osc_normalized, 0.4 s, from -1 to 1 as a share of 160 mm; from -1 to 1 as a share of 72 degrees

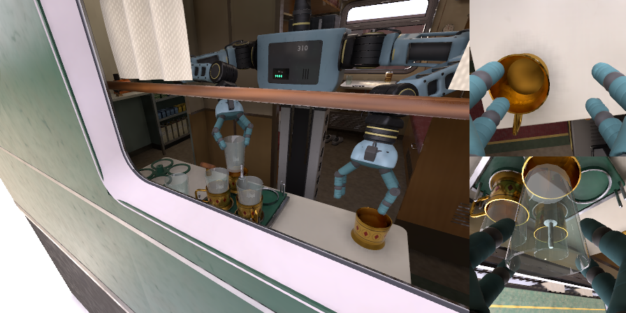R 462 -43 904, 38 37 -85, -71 71 0, 51, tips 19 -33 130, 19 34 131, -19 34 131, -19 -34 131. L 472 306 836, 30 -5 -95, -13 -99 1, 73, tips 18 45 131, 19 -45 131, -19 -45 131, -19 45 131. Base. Camera 961 294 1154, -74 -50 -44, -54 84 -5

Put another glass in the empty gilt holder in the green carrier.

[-0.001, 0.003, 0.000, 0.000, 0.000, 0.000, 0.35, 0.000, 0.000, 0.000, 0.000, 0.000, 0.000, 0.000, 0.000, 0.000, 0.000, 0.000, 0.000, -0.002, 0.093, -0.030, 0.001, 0.000, -0.010, -0.31, 0.000, 0.000, 0.000, 0.000, 0.000, 0.000, 0.000, 0.000, 0.000, 0.000, 0.000, 0.000, 0.000, 0.000, 0.000]
